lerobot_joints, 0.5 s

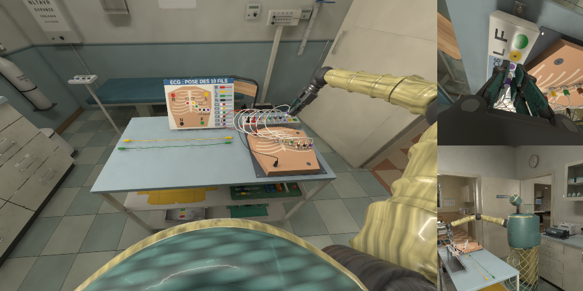R joints 114 59 50 69 -48 -74 -87, 826 -566 936, 3 38 -92, -100 8 0, 14. Torso joints 604. Base. Head -8 47. Camera 130 -12 1452, 68 -9 -73, -14 -99 0
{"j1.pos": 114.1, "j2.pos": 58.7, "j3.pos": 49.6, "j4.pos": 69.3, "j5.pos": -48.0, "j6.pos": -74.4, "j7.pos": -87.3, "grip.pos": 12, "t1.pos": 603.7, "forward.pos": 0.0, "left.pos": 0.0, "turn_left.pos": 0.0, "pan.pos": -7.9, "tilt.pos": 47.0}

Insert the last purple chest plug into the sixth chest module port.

{"j1.pos": 113.6, "j2.pos": 58.7, "j3.pos": 49.6, "j4.pos": 69.5, "j5.pos": -48.4, "j6.pos": -73.7, "j7.pos": -87.2, "grip.pos": 0, "t1.pos": 603.2, "forward.pos": 0.0, "left.pos": 0.0, "turn_left.pos": 0.0, "pan.pos": -7.9, "tilt.pos": 47.0}
